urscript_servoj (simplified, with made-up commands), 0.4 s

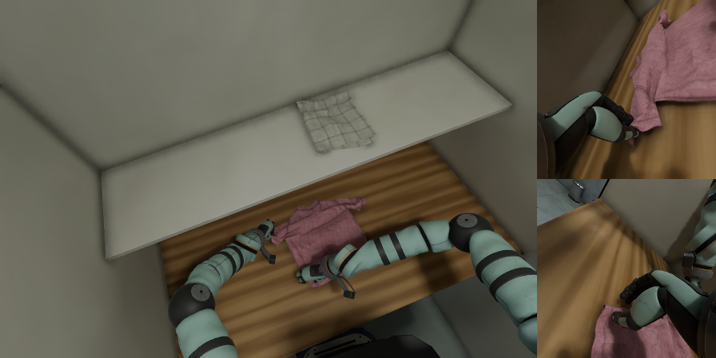R joints 64 28 -91 95 57 -37 32, 375 55 33, 1 3 -100, 30 95 3, 24, tips 13 21 104, 18 58 105, 3 58 105. L joints 79 36 -119 68 14 -4 97, 568 134 20, 7 -5 -100, -79 61 -8, 0, tips 14 -29 105, 19 -42 105, 4 -39 106. Torso joints 341. Base. Camera 190 138 1003, 52 -5 -85, -28 -95 -11
right: servoj([1.1146, 0.4969, -1.5888, 1.6537, 0.9992, -0.6398, 0.5669])
right: rq_move(180)
right: set_thumb([0.013, 0.021, 0.104])
right: set_index([0.018, 0.058, 0.105])
right: set_middle([0.003, 0.058, 0.105])
left: servoj([1.3722, 0.6291, -2.0727, 1.1948, 0.2372, -0.0765, 1.6981])
left: rq_move(255)
left: set_thumb([0.014, -0.029, 0.105])
left: set_index([0.019, -0.042, 0.105])
left: set_middle([0.004, -0.039, 0.106])
set_torso([0.341])
set_base([0.000, 0.000, 0.0000])

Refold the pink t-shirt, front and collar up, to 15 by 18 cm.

right: servoj([1.0865, 0.4681, -1.5971, 1.5995, 0.9760, -0.6101, 0.5419])
right: rq_move(179)
right: set_middle([0.003, 0.057, 0.105])
left: set_thumb([0.015, -0.055, 0.094])
left: set_index([0.016, -0.025, 0.097])
left: set_middle([0.004, -0.030, 0.101])
